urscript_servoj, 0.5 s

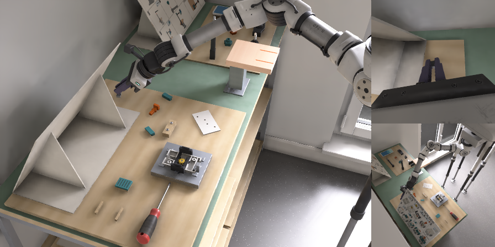R joints 38 101 -122 75 -103 20 42, 1002 -25 908, 72 18 -67, 25 -97 0, 10. Torso joints 677. Base. Camera 402 960 1841, 25 -67 -70, -94 -34 0
servoj([0.6642, 1.7629, -2.1215, 1.3127, -1.8024, 0.3428, 0.7398])
rq_move(232)
set_torso([0.677])
set_base([0.000, 0.000, 0.0000])

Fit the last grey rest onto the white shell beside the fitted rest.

servoj([0.6913, 1.7775, -2.0463, 1.4638, -2.2220, 0.7149, 1.4021])
rq_move(255)
set_base([0.000, 0.000, -0.0001])
